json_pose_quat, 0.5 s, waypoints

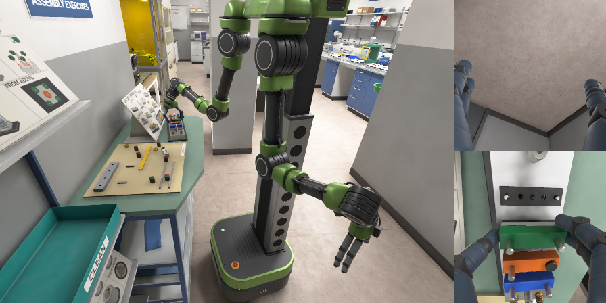R 372 -571 71, -13 -2 -99, -99 -11 13, 67, tips 0 -42 146, 12 37 147, -12 47 146. L -59 576 50, -4 6 -100, -95 -33 2, 126, tips 0 75 145, 12 -74 147, -12 -74 147. Base. Camera 447 871 649, -26 -82 -51, -96 29 2
{"right": {"position": [0.372, -0.571, 0.071], "rotation": [0.050, 0.742, -0.667, -0.039], "gripper": 0.067, "thumb": [0.000, -0.042, 0.146], "index": [0.012, 0.037, 0.147], "middle": [-0.012, 0.047, 0.146]}, "left": {"position": [-0.059, 0.576, 0.050], "rotation": [0.011, -0.813, 0.581, 0.035], "gripper": 0.126, "thumb": [0.000, 0.075, 0.145], "index": [0.012, -0.074, 0.147], "middle": [-0.012, -0.074, 0.147]}, "base": [0.000, 0.000, 0.000]}

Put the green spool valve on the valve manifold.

{"right": {"position": [0.372, -0.571, 0.068], "gripper": 0.065, "index": [0.012, 0.036, 0.147], "middle": [-0.012, 0.047, 0.147]}}
